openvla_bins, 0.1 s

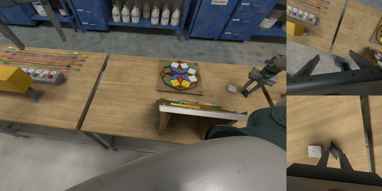R 718 -32 863, 0 54 84, 85 44 -28, 36. L -359 -194 440, 0 54 84, 94 -29 19, 128. Base. Head -20 57. Camera 734, 0 -54 -84

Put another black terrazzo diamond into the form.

124 121 122 128 128 128 1 128 128 128 128 128 128 255 128 128 128 128 128
